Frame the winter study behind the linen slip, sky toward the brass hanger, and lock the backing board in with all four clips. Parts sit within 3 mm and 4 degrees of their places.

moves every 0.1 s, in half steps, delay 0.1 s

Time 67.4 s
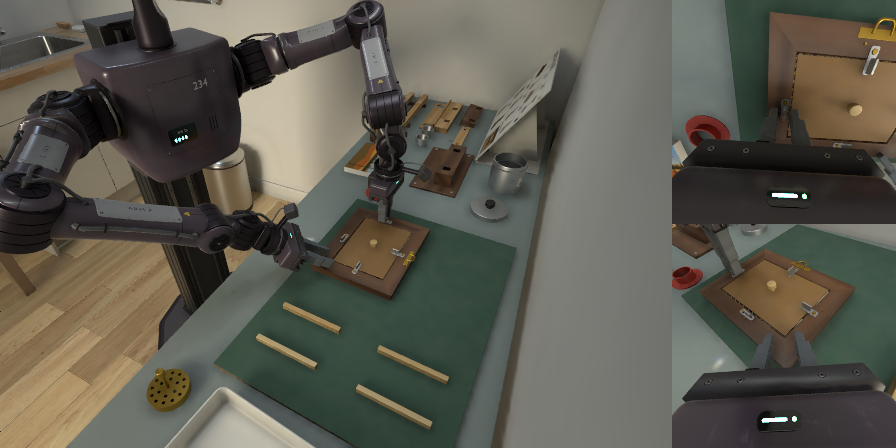C540 R493664416578558523528500404030e390582357 L528664452499600500452500412017e516564519

hold
hold
hold
L498498500500498500500
L498498498500490500500
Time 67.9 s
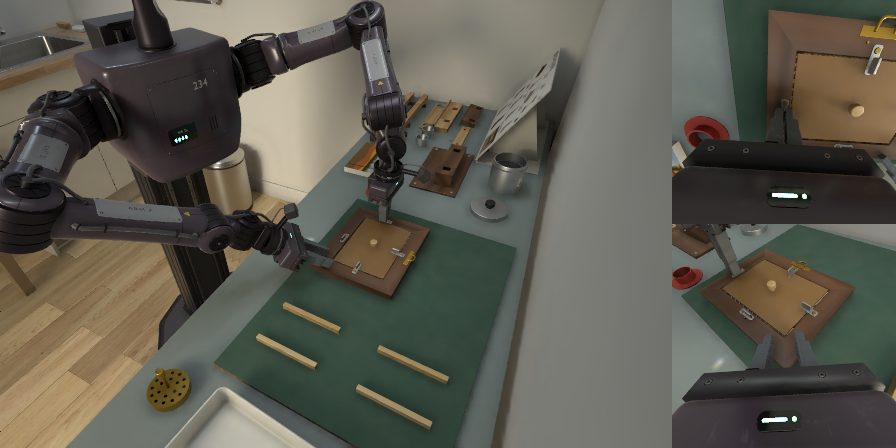C540 R493664416578558523528500404030e390582357 L528665452499600500452500412002e516564519

L498498496500478500500
L496498494500462500500
L496498492500448500500
L496498492500440500500
L498498490500436500500
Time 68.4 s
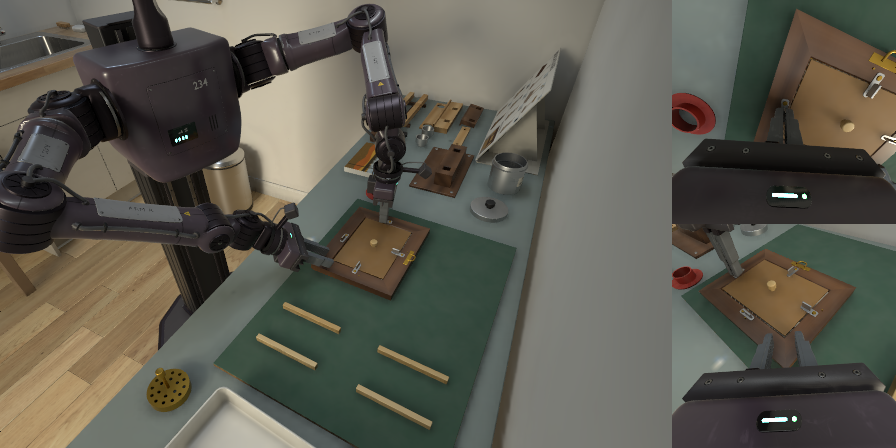C540 R493664416578558523528500404030e390582357 L527665451499600500489500401002e516566518

L500498490500436500500
L500498490500436500500
L500498490500436500500
L502498492500436500500
L502498492500436500500
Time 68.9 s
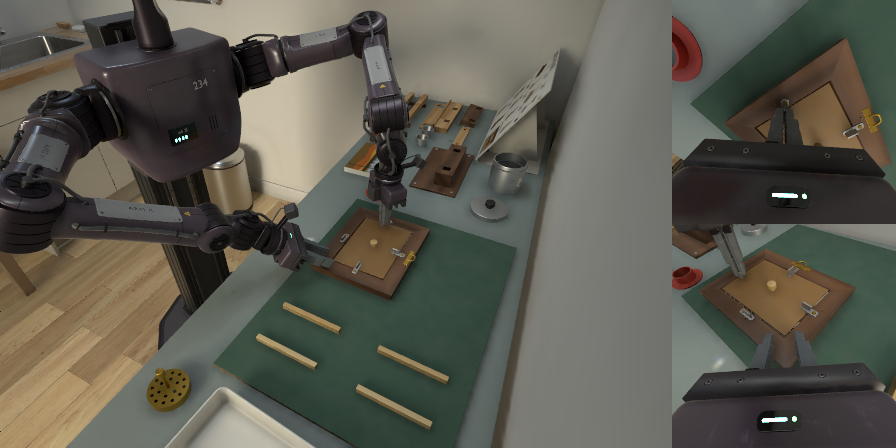C540 R493664416578558523528500404030e390582357 L528665449499600500542500409002e517569517

L504498492500436500500e502506488
L504498494500440500500e502504490
L504498494500446500500
L504498496500458500500
L502498498500472500500
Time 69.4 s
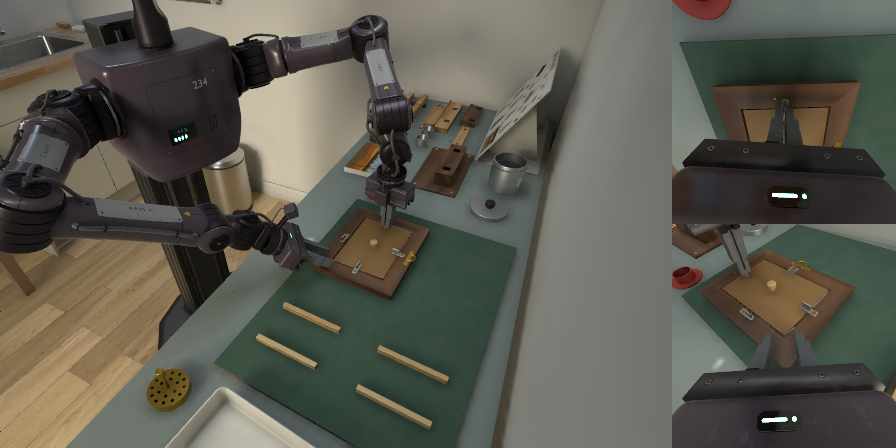C540 R493664416578558523528500404030e390582357 L529665447499600500583501445002e518571516

L500498498500486498500
L498498500500496498515
hold
hold
hold
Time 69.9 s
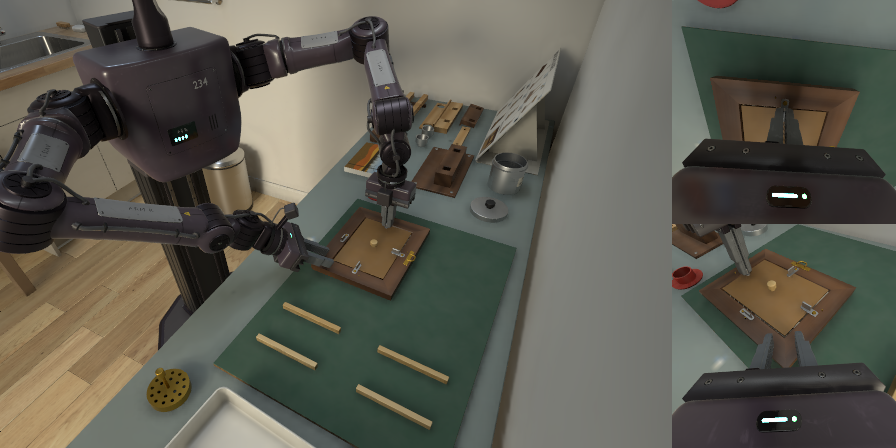C540 R493664416578558523528500404030e390582357 L529665447500600499588500452002e518572516

hold
hold
L498496500
L498482500
L492466496e494472494
L466468486e494466484
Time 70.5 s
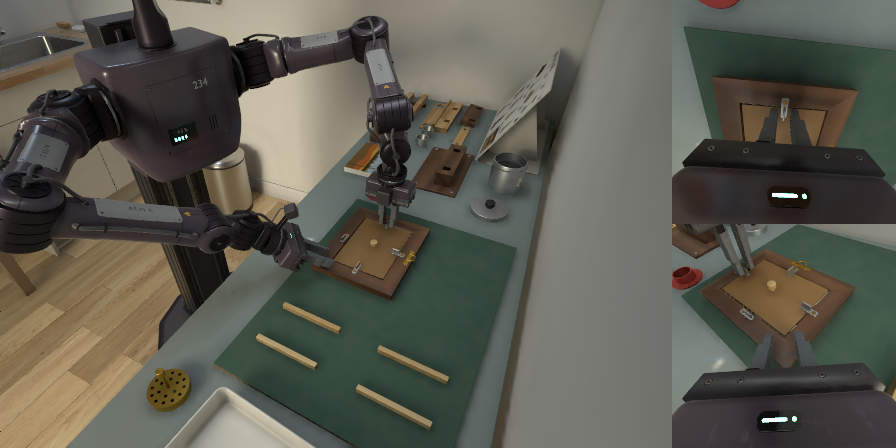C540 R493664416578558523528500404030e390582357 L529663446500600500588500452017e518571516

L442480474e496478472
L428490466
L420496464
L420498464
L424498466500502502500e494488450
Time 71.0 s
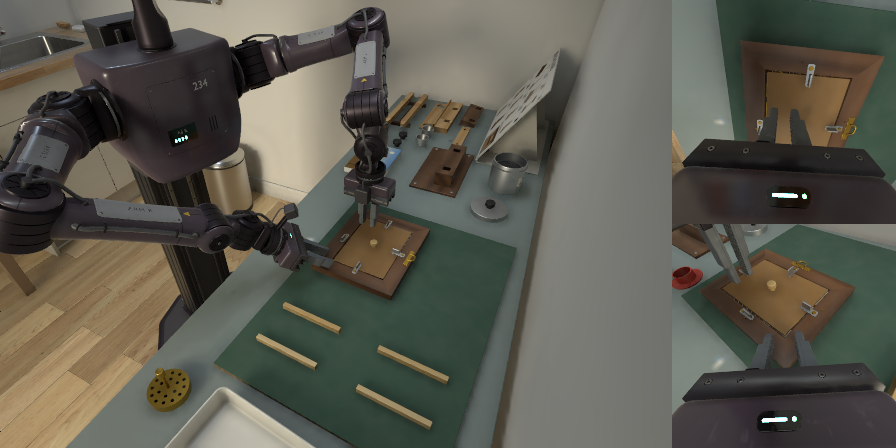C540 R493664416578558523528500404030e390583357 L514658439500600500588500452017e517566510

L442502476e492480460
L464506486e494488472
L484504494
hold
hold
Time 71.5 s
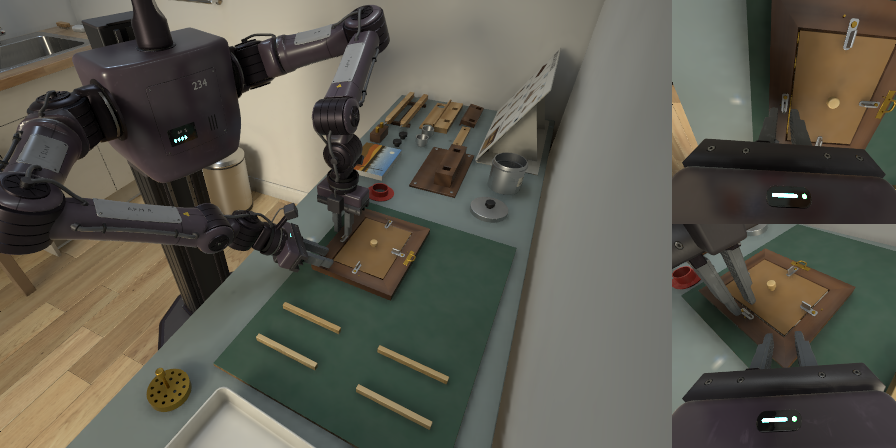C540 R493664416578558523528500404030e390582357 L501659434500600500588500452017e515563501

L498500500
L498502500
L498510502
L500520502500500498500
L500524502
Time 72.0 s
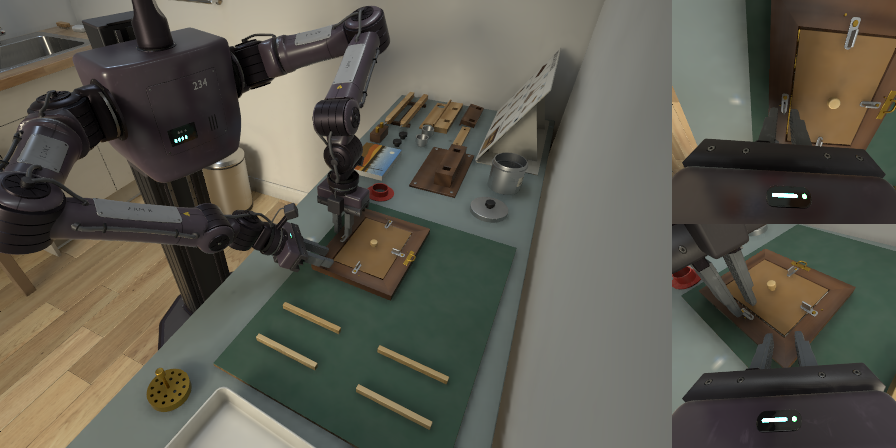C540 R493664416578558523528500404030e390582357 L501660434499600500588501452017e515563501

L498522502500500500483
L498512502
hold
hold
hold
hold
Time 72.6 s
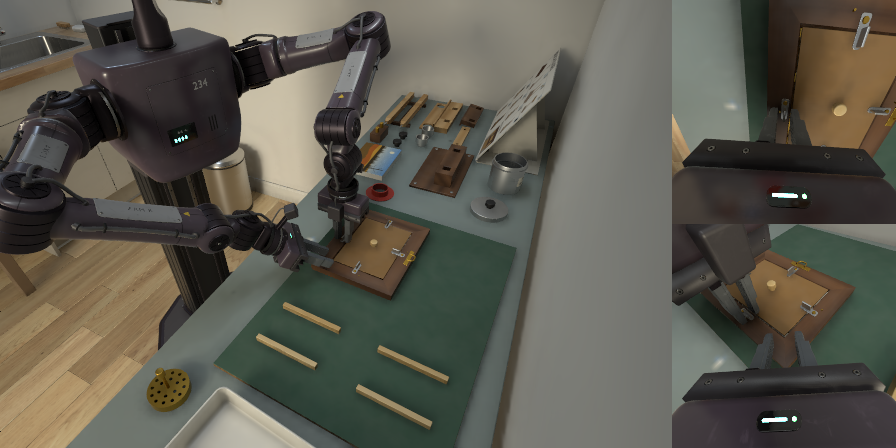C540 R493664416578558523528500404030e390582357 L501665434500600500588500452017e516566500

hold
hold
L498500500500498500500
L500500500500490500500
L502500500500478500500
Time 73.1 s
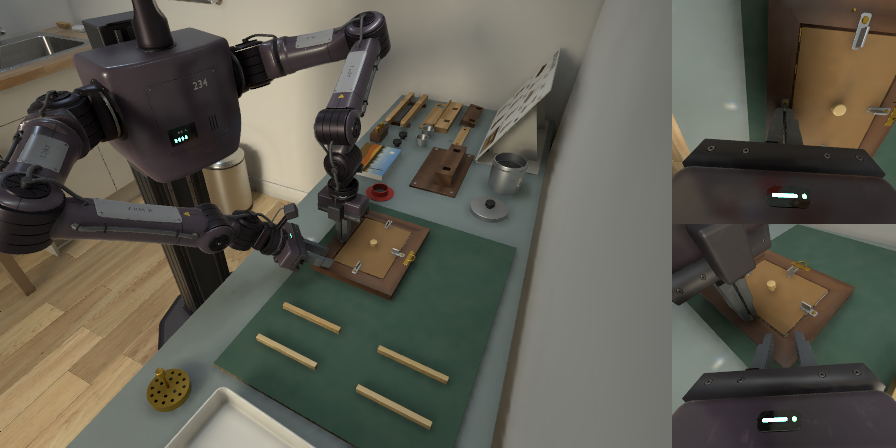C540 R493664416578558523528500404030e390582357 L501665434500600500588500452002e516566500

L504500498500462498500
L506500498500448498500
L506500500500442500500e502508500
L508500500500438500500
L508500502500436500500
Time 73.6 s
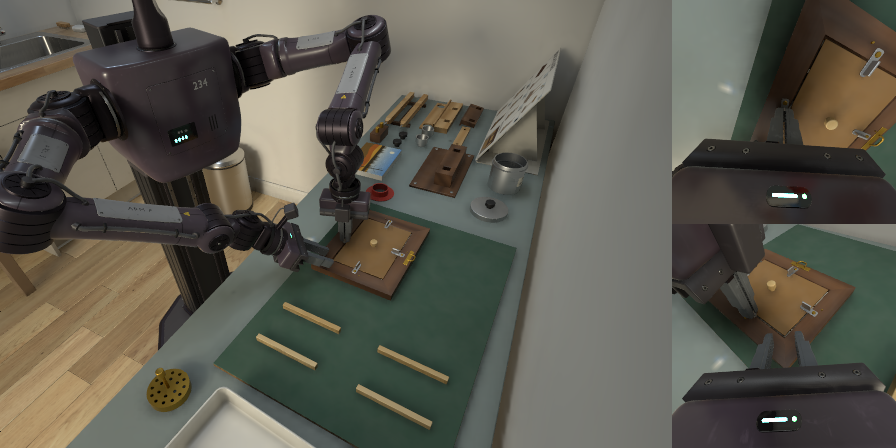C540 R493664416578558523528500404030e390583357 L503665433500600500599500488002e516568500

L508500502500436500500
L508500504500436500500e502508502
L506500504500436500500e502504504
L506500506500434500500
L506500506500436500500
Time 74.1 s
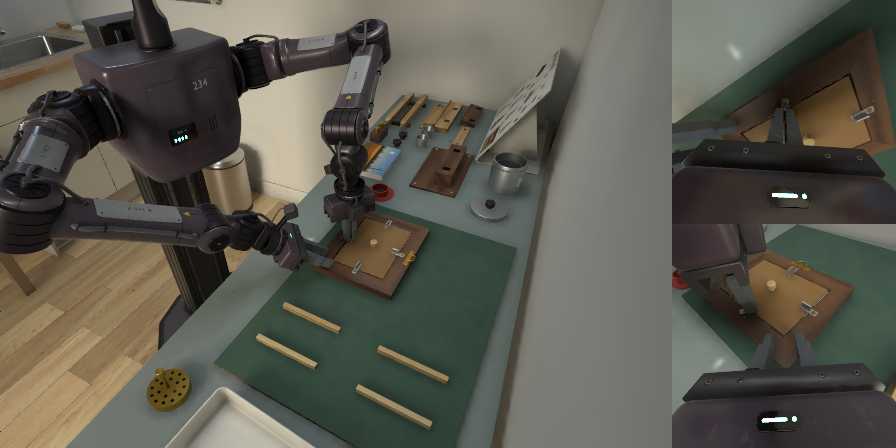C540 R493664416578558523528500404030e390582357 L505665434500600500588500548002e517570502

L504500508500440500500
L502500506500446500500
L502500506500460500500
L500500504500474500500
L500500502500486500500
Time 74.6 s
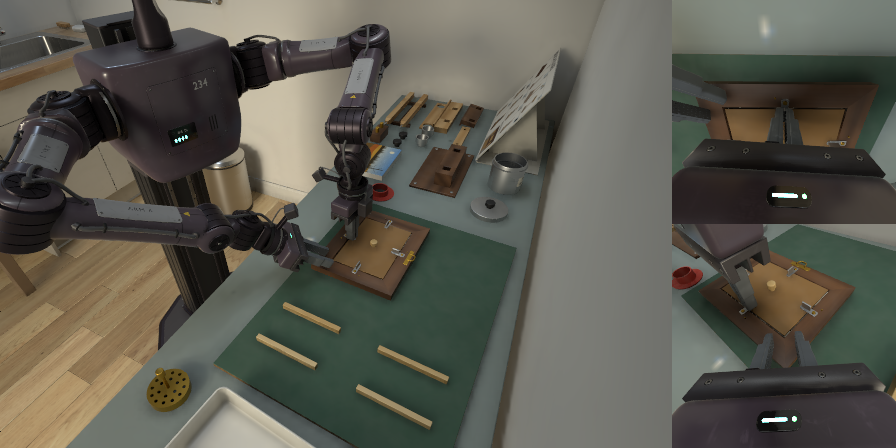C540 R493664416578558523528500404030e390582357 L507665435500600500553500585002e518573504

hold
hold
hold
hold
L498500500500500500515
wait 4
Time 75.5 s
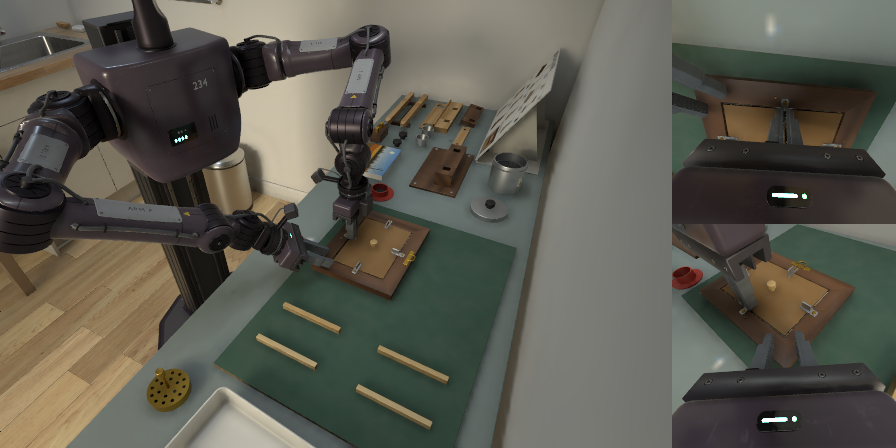C540 R493664416578558523528500404030e390583357 L507665435500600500548500588015e518574504

hold
R496494500 L498488502e498486498
R496476502 L498470502e494468496
R494452500500498500540 L504454506500500500540e490450502
R484436496500500500540 L514444518500500500540e488446516
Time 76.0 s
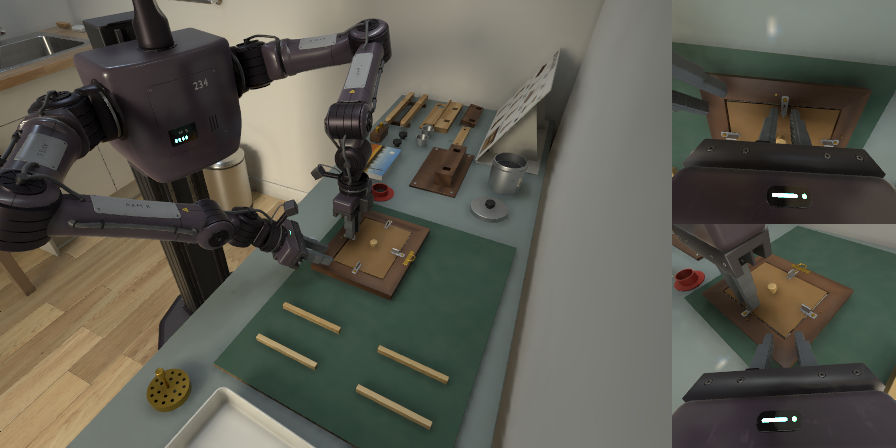C540 R493660416578559523528500404030e389581357 L507661435500600500548500588024e517570505

R472428494500500500540 L528438532500500500540e490460534
R462424490500500500540 L542442544500500500534e490466546
R462432490500500500537 L544454544e488468540
R470452492 L532466532e492480528
R482472496 L518480518
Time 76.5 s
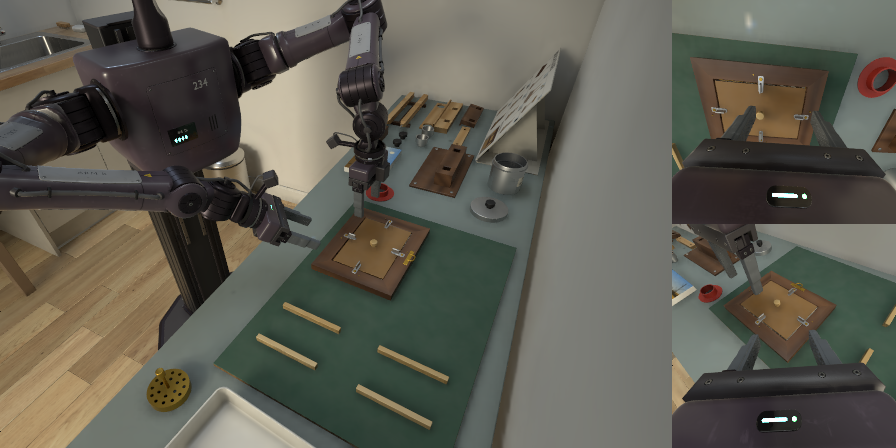C540 R484641413578559523528500404070e374569355 L517645445500600500548500588080e514558517

hold
R498498500 L500498502
hold
hold
hold
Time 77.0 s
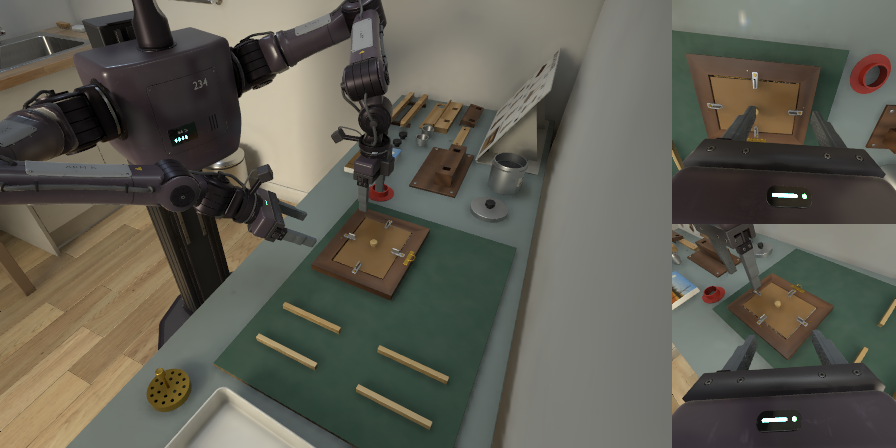C540 R483639413578559523528500404080e373568355 L518645446500600500548500588080e514557518

hold
hold
hold
hold
hold
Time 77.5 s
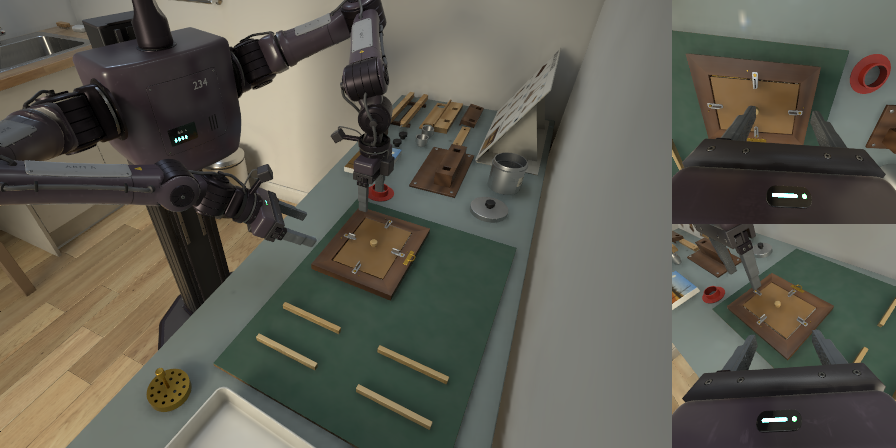C540 R483639413578559523528500404080e373568355 L518645446500600500548500588080e514557518

hold
hold
hold
hold
hold
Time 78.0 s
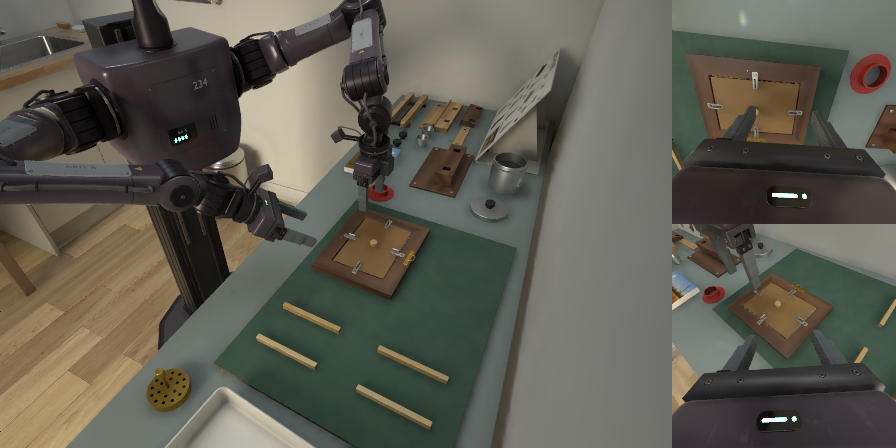C540 R483639413578559523528500404080e373568355 L518645446500600500548500588080e514557518

done
